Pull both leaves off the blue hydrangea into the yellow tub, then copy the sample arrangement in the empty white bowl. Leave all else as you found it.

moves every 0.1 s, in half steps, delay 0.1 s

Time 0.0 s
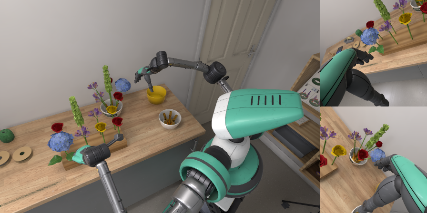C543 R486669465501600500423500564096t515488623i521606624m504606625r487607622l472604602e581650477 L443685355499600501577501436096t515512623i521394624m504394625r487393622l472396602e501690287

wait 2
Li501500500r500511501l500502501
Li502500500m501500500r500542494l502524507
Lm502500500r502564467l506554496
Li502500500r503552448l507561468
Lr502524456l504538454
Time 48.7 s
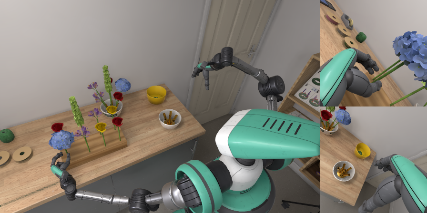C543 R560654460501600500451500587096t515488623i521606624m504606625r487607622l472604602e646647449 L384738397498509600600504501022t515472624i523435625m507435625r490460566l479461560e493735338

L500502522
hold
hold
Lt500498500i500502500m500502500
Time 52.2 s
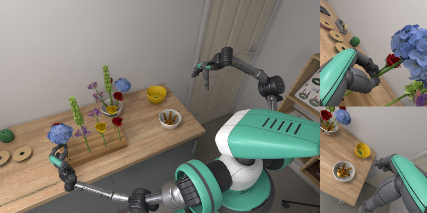C543 R560654461501600500450501587096t515488623i521606624m504606625r487607622l472604602e646647449 L385722400498509600600505502001t515462624i524447625m507445625r490457556l478458551e493736337

L557434480496500492500
L575430492494500491500
L587430503494500491500
L595436513494500491500
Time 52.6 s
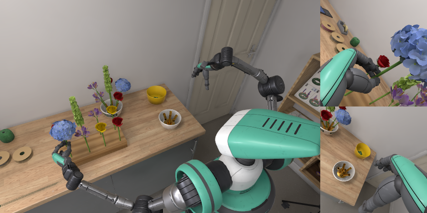C543 R560654460501600500450501587096t515488623i521606624m504606625r487607622l472604602e646647449 L396710397498512599600501502001t515462624i524447625m507445625r490457556l478458551e498740331

L598444522493500488500
L598450529493500488500
L601456536494500491500t503487495
L602462542496500492500
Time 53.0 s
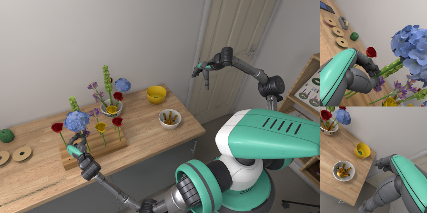C543 R560654461501600500451501587096t515488623i521606624m504606625r487607622l472604602e646647449 L417698402498516599600494503001t515462624i524447625m507445625r490457556l478458551e504744329

L602468546496500492500
L601472550496500492500
L602476553494502494500
L599482557496502495500
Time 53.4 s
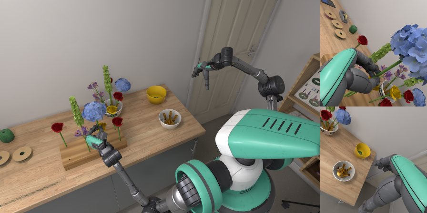C543 R560654461501600500451501587096t515488623i521606624m504606625r487607622l472604602e646647449 L438691411499520598599489504001t515462624i524447626m507445625r490457556l478458551e508747333

L598488558497500498500
L598492563
L598496563498500499500
L597498564e518502531
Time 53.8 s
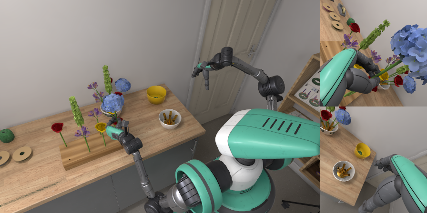C543 R560654461501600500450501587096t515488623i521606624m504606625r487607622l472604602e646647449 L458689423499522598599487504001t515462624i524447626m507445625r490457556l478458551e512748340

L595502566500500500500e503498521
L593506567t503488496i497508497e499496519
L592510568501500503500e507496526
L590512570501500506500e497490527
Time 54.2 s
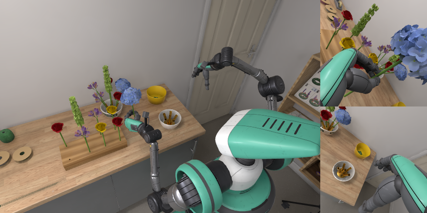C543 R560654461501600500451501587096t515488623i521606624m504606625r487607622l472604602e646647449 L478690437499522597599486505001t515462624i524447626m507445625r490457556l478458551e514748346

L592516571501500506500e497490529
L590518570501500506500e491486532
L590520570503500507500e499486538
L589524569503502507500e495482540
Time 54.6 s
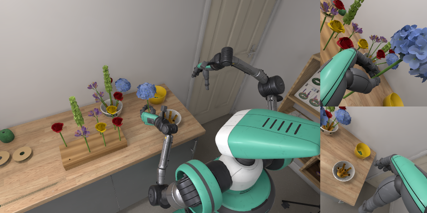C543 R560654461501600500451500587096t515488623i521606624m504606625r487607622l472604602e646647449 L497693452497522598599490505001t516462624i523447626m507446624r490457556l478458551e514746352

L590526570504502508500e493476543
L588526570504502508500e484466549
L588530570503502509500e494468552
L584536568505502511500e519480551
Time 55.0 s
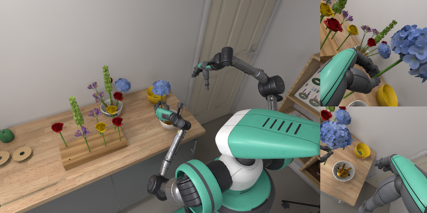C543 R560654461501600500450500587096t515488623i521606624m504606625r487607622l472604602e646647449 L515699467496519598600495505001t516462624i523447626m507446624r490457556l478458551e512741361

L585538567505502511500e541490547
L585540567504504512500e550492543
L580540563504504512500e551490539
L570544554505504511500e544490532
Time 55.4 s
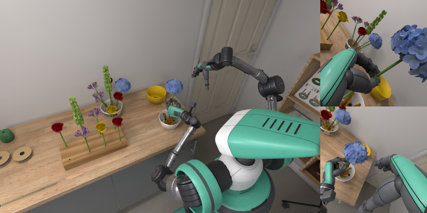C543 R560654461501600500451501587096t515488623i521606624m504606625r487607622l472604602e646647449 L533707481496515599600503504001t516462624i523447626m507446624r490457556l478458551e519738372

L558542543503502509500e528484530
L539538531503502507500e507480526
L521532519501502506500e492482519
L506520509501502503500e492488509
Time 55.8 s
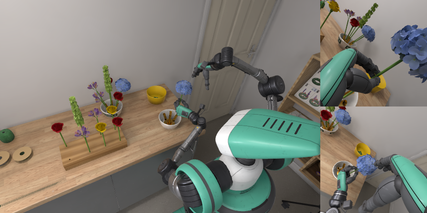C543 R560654461501600500451500587096t515488623i521606624m504606625r487607622l472604602e646647449 L545715491496512599599510503001t516462624i523447626m507446624r490457556l478458551e525735378

Le496496502
L501500498t501488496i499507497m499505498
hold
hold
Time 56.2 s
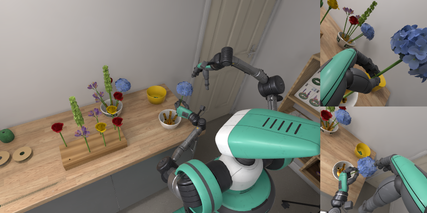C543 R560654461501600500450500587096t515488623i521606624m504606625r487607622l472604602e646647449 L546718492497512599599512502001t515462624i523447626m507446625r490457556l478458551e524733379

hold
L504502505e500494507
L509504508502500501500e498488513
L511504512502500504500e499484516
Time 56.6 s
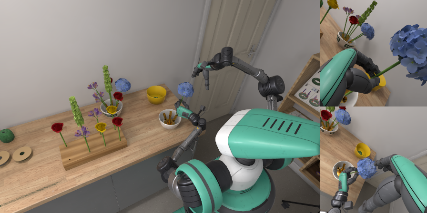C543 R560654461501600500451501587096t515488623i521606624m504606625r487607622l472604602e646647449 L546719492497512599599511502001t515462624i524448625m506445625r490457556l478458551e524733380

L511504509e499486512
hold
hold
L498500499
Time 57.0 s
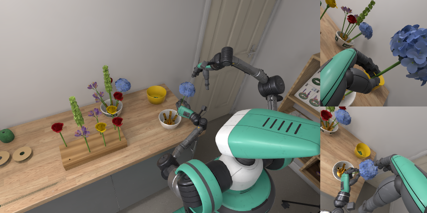C543 R560654461501600500450500587096t515488623i521606624m504606625r487607622l472604602e646647449 L548719494496511599599513502001t515462624i524448625m506445625r490457556l478458551e524730382

hold
hold
L502504497e494498501
L502510494498500499500e492496502
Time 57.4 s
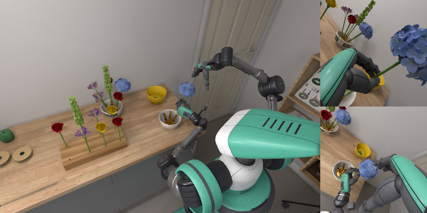C543 R560654461501600500450501587096t515488623i521606624m504606625r487607622l472604602e646647449 L548720494496511599599513502001t515462624i524448625m506445625r490457556l478458551e524730382

L496520492e491500496
L491528496
L492522497t503488496m500506497
hold
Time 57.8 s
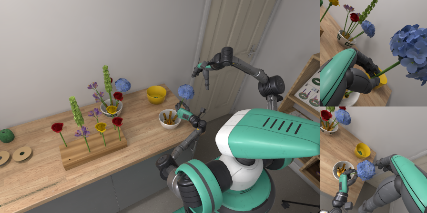C543 R560654461501600500450500587096t515488623i521606624m504606625r487607622l472604602e646647449 L546724493496512599599512502001t515462624i524448625m506445625r490457556l478458551e522730382

L500500500
hold
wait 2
L504508501497500505500
L509516504495500511500
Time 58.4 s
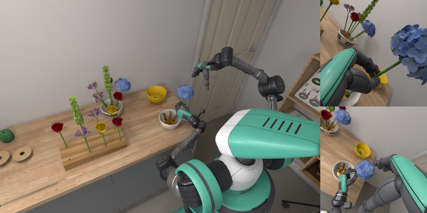C543 R560654461501600500451501587096t515488623i521606624m504606625r487607622l472604602e646647449 L546725493496512599599513502001t515462624i524448625m507446625r490457556l478458551e522731381

L511520505494498516500e506494509
L511520505494498516500e503488514
L508526503497500512500e497486512
L499532502497500508500
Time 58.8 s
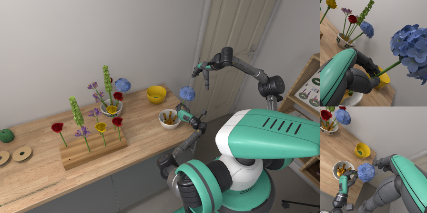C543 R560654461501600500451501587096t515488623i521606624m504606625r487607622l472604602e646647449 L548729494494516599598522502001t515462624i524448625m507446625r490457556l478458551e523730383

L489536498
L488536497t502490497i499505498m499504498
L491524496t501497499i500502499m500502499
L497510498t500501500i500499500m500499500
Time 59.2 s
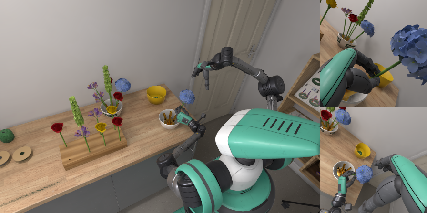C543 R560654461501600500450500587096t515488623i521606624m504606625r487607622l472604602e646647449 L547736494493517598597525502001t515462624i524448625m507446625r490457556l478458551e523730383

Lt500501500i500499500m500499500
Lt500501500i500498500m500498500
Lt500502500i500497500m500497500
Lt500504500i500496500m500496500
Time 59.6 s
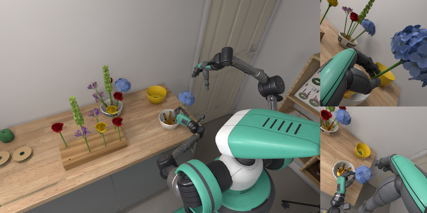C543 R560654461501600500450501587096t515488623i521606624m504606625r487607622l472604602e646647449 L546738494494517598597525502005t515464624i524446625m507444625r490457556l478458551e523730382

hold
hold
Lt501500500
L499498497t501501500i500496500m500497500r500501501l500501501
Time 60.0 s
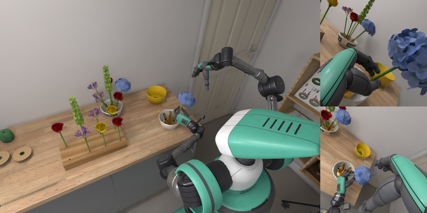C543 R560654461501600500451501587096t515488623i521606624m504606625r487607622l472604602e646647449 L546738494494517598597525502012t515468624i524442625m507440625r490457556l478458551e523730382

L500496478t500504500i500493500m500495500r500502504l500500503
L502492458t500505500r500501504l500501504
L498484446497498498500i499496500r500502504l501502505
L493476445494498494500t500501500r500501505
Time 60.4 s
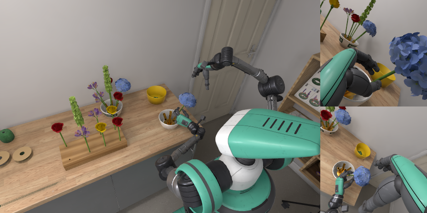C543 R560654461501600500450501587096t515488623i521606624m504606625r487607622l472604602e646647449 L547737490494517598597525502021t515471624i524436625m507436625r490459559l478458554e521732380

L484462448489496488500t500499500r500501505l501501502
L473450451482496481500r500499503l500500502
L458440451476498474500r500500502
L445436449474500473500
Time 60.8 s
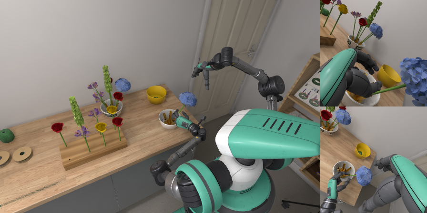C543 R560654461501600500450501587096t515488623i521606624m504606625r487607622l472604602e646647449 L544730478493525597598517502022t515472624i523435625m507435625r490460565l478460557e514734374

L432436447476502472500l501500501e450490474
L424440445477504470500e446486469
L416446442480504472500e445488461
L412456441485506476500l500501501e447490450
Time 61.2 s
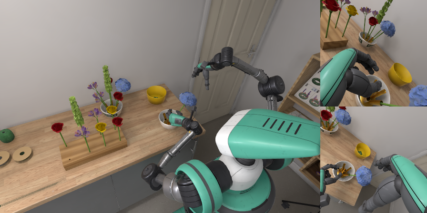C543 R560654461501600500450501587096t515488623i521606624m504606625r487607622l472604602e646647449 L531718467502542591600497500022t515472624i523435625m507435625r490460566l479460559e504732367

L409468442489506481500e446494437
L406476440492504483500e448492427
L403488440497502486500e452492410
L402498442502500489500e456492396
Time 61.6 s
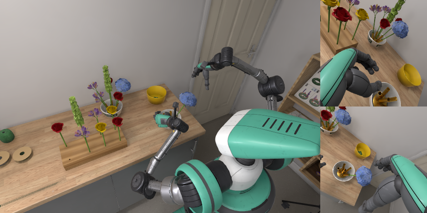C543 R560654461501600500450501587096t515488623i521606624m504606625r487607622l472604602e646647449 L513710454512549586598481497022t515472624i523435625m507435625r490460566l478461560e493731355

L403510443506498494500e462490384
L403520443511496498500e472486376
L405528444515492503500e484480372
L407536448516486508500e496478377
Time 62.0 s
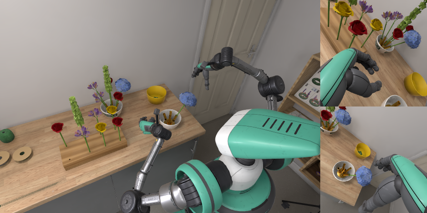C543 R560654461501600500451501587096t515488623i521606624m504606625r487607622l472604602e646647449 L493712442514545588597476497022t515472624i523435625m507435625r490460566l478461560e486729331

L410544452518482512500
L415552455521478516500
L421558460521474519500
L430560468521472519500e564550461
